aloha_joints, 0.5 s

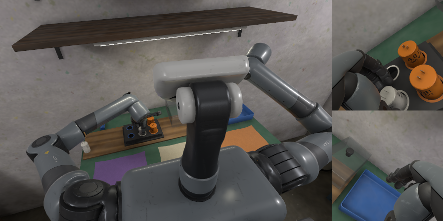R joints 15 79 15 129 75 -91 39, 500 -344 291, 0 0 -100, 100 0 0, 96, tips 17 -13 122, 29 106 124, 6 107 125, -18 107 121. L joints 66 49 -62 97 -134 78 -108, 599 69 70, 1 -1 -100, -98 -17 0, 42, tips 17 -18 124, 26 -76 125, 6 -76 125, -13 -40 66. Torso joints 587. Base. Camera -110 88 715, 78 -18 -61, -25 -97 -4
[1.157, 0.859, -1.081, 1.689, -2.347, 1.366, -1.888, 0.43, 0.017, -0.018, 0.124, 0.026, -0.076, 0.125, 0.006, -0.076, 0.125, -0.013, -0.040, 0.066, 0.260, 1.372, 0.254, 2.245, 1.304, -1.592, 0.677, 1.00, 0.017, -0.013, 0.122, 0.029, 0.106, 0.124, 0.006, 0.107, 0.125, -0.018, 0.107, 0.121, 0.587, 0.000, 0.000, 0.000]

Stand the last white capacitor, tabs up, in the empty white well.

[1.206, 0.935, -1.029, 1.731, -2.257, 1.416, -1.933, 0.49, 0.017, -0.016, 0.124, 0.026, -0.078, 0.125, 0.006, -0.078, 0.125, -0.013, -0.040, 0.066, 0.261, 1.373, 0.253, 2.246, 1.304, -1.593, 0.678, 1.00, 0.017, -0.013, 0.122, 0.029, 0.106, 0.124, 0.006, 0.107, 0.125, -0.018, 0.107, 0.121, 0.587, 0.000, 0.000, 0.000]
